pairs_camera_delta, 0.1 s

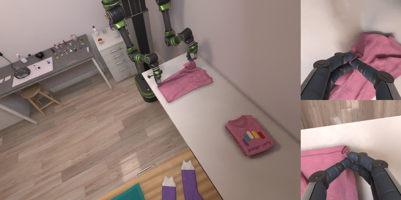R 73 -155 1233, 14 54 83, -40 -74 54, 0, tips 0 -7 144, 12 4 147, -12 3 147. L 366 -364 1237, 15 53 83, 77 47 -44, 0, tips 0 8 144, 12 -3 146, -12 -3 147. Base. Camera 1009, -15 -53 -83

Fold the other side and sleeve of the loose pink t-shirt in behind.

R: position x=+2 y=+4 z=-6 grip=+1 thumb thumb_x=+0 thumb_y=+32 thumb_z=-22 index index_x=+0 index_y=-26 index_z=-16 middle middle_x=+0 middle_y=-26 middle_z=-17 | L: position x=+8 y=+13 z=-19 rotation rx=+0.2 ry=+0.6 rz=+1.0 thumb thumb_x=+0 thumb_y=-30 thumb_z=-21 index index_x=+0 index_y=+25 index_z=-15 middle middle_x=+0 middle_y=+28 middle_z=-17 | base forward=+0 left=+0 turn_left=+0.0
